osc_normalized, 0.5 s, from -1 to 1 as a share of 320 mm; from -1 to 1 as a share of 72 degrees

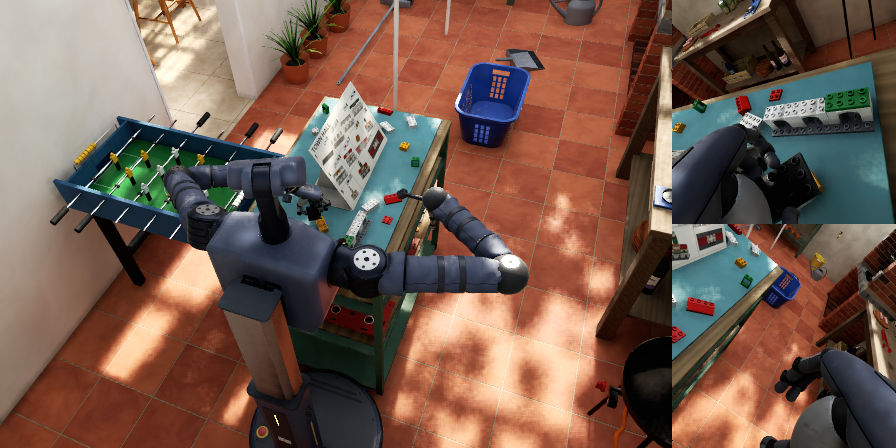R 480 -300 1114, 0 0 -100, 100 0 0, 44, tips 15 17 124, 24 77 126, 6 76 125, -10 40 66, -21 39 59. L 478 130 987, -7 -1 -100, -53 85 3, 27, tips 17 -19 107, 16 -76 107, 6 -45 62, -10 -43 56, -22 -42 51. Base. Camera -663 -514 2437, 59 29 -76, 37 -93 -7

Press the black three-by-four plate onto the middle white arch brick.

[0.000, 0.000, 0.000, 0.000, 0.000, 0.000, 0.07, 0.000, 0.000, 0.000, 0.000, 0.000, 0.000, 0.000, 0.000, 0.000, 0.000, 0.000, 0.000, 0.000, 0.000, 0.000, 0.023, -0.363, -0.052, -0.022, 0.021, -0.404, 0.75, -0.003, -0.003, 0.000, 0.000, 0.000, 0.000, 0.000, 0.000, 0.000, 0.000, 0.000, 0.000, 0.000, 0.000, 0.000, 0.000, 0.000, 0.000]
